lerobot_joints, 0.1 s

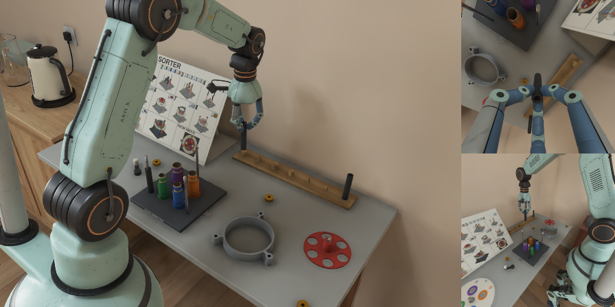R joints 0 18 96 0 57 -3, 491 -2 231, 2 0 -100, 100 5 2, 11, tips 0 -15 146, 11 7 146, -12 7 146. Torso joints 280. Base. Camera -310 -558 847, 64 48 -59, 61 -79 1
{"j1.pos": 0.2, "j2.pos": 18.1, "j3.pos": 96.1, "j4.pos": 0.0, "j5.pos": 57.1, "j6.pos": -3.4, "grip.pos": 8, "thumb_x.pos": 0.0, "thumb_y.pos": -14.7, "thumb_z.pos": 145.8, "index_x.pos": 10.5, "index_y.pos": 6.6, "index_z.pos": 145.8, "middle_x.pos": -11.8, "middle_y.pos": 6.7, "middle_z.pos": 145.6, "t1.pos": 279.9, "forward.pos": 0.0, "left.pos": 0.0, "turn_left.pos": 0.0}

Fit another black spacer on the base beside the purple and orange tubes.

{"j1.pos": -5.6, "j2.pos": 13.5, "j3.pos": 100.1, "j4.pos": -0.6, "j5.pos": 58.0, "j6.pos": 5.3, "grip.pos": 0, "thumb_x.pos": 0.0, "thumb_y.pos": 0.3, "thumb_z.pos": 137.8, "index_x.pos": -5.5, "index_y.pos": -6.4, "index_z.pos": 133.8, "middle_x.pos": 5.9, "middle_y.pos": -3.5, "middle_z.pos": 134.3, "t1.pos": 279.9, "forward.pos": 0.0, "left.pos": 0.0, "turn_left.pos": 0.0}
